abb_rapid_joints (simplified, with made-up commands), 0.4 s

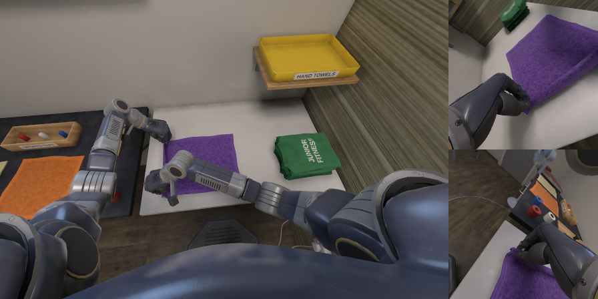R joints -27 27 -39 74 36 -59 -31, 306 229 856, 0 6 -100, 0 100 6, 0, tips 15 39 125, 21 53 126, 1 52 126, -12 47 122, -28 49 109. L joints 30 49 -40 42 65 -87 -97, 552 235 854, 1 2 -100, -1 100 2, 0, tips 16 -40 125, 22 -54 127, 6 -50 125, -13 -47 122, -28 -49 109. Torso joints 666. Base. Head -6 60. Camera 100 -5 1511, 49 -5 -87, -11 -99 0
T_ROB_R: MoveAbsJ [-26.9,26.6,-38.6,74.0,35.7,-59.1,-30.9], v10, fine, tool0;
T_ROB_R: g_MoveTo 0.0;
T_ROB_R: Set_thumb [15.1,39.1,125.1];
T_ROB_R: Set_index [21.3,52.8,126.4];
T_ROB_R: Set_middle [0.9,52.4,125.9];
T_ROB_R: Set_ring [-12.2,47.1,121.8];
T_ROB_R: Set_little [-27.6,49.2,108.7];
T_ROB_L: MoveAbsJ [30.0,48.9,-39.6,42.0,64.6,-87.0,-97.3], v10, fine, tool0;
T_ROB_L: g_MoveTo 0.0;
T_ROB_L: Set_thumb [16.3,-39.6,125.0];
T_ROB_L: Set_index [21.8,-53.9,126.6];
T_ROB_L: Set_middle [5.9,-49.7,125.4];
T_ROB_L: Set_ring [-12.7,-46.6,121.7];
T_ROB_L: Set_little [-27.6,-49.0,109.2];
Set_torso [666.4];
Set_base [0.0,0.0,0.0];
Set_head [-6.1,60.0];

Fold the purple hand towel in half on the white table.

T_ROB_R: MoveAbsJ [-22.4,23.5,-38.0,82.4,35.5,-64.7,-32.2], v100, fine, tool0;
T_ROB_R: Set_thumb [21.7,86.3,96.2];
T_ROB_R: Set_index [18.3,25.0,111.8];
T_ROB_R: Set_middle [4.8,39.3,118.1];
T_ROB_R: Set_ring [-12.2,47.5,121.7];
T_ROB_L: MoveAbsJ [29.3,48.0,-40.3,50.4,62.7,-88.7,-89.8], v100, fine, tool0;
T_ROB_L: Set_thumb [21.5,-85.7,96.9];
T_ROB_L: Set_index [18.4,-25.4,112.2];
T_ROB_L: Set_middle [4.8,-37.0,118.5];
T_ROB_L: Set_ring [-12.7,-46.5,121.7];
T_ROB_L: Set_little [-27.0,-49.3,109.1];
Set_base [0.0,0.1,0.0];
